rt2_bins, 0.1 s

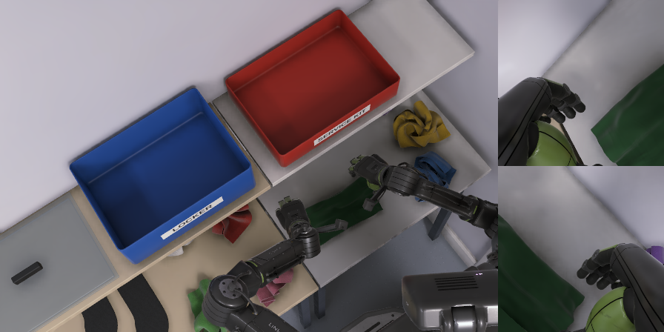R 485 -183 45, 1 0 -100, 99 13 1, 66, tips 15 6 124, 21 87 125, 4 87 125, -12 88 122, -27 90 109. L 495 38 67, 6 -2 -100, -96 26 -6, 66, tips 15 -6 124, 21 -87 126, 4 -88 125, -12 -88 122, -27 -90 109. Base. Camera -11 321 1932, 36 -13 -92, -55 -83 -10

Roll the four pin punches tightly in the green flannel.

0 128 129 125 128 128 128 80 128 128 128 128 128 128 128 128 128 128 128 128 128 128 128 129 125 122 128 131 136 80 128 128 128 128 128 128 128 128 128 128 128 128 128 128 128 128 128 128
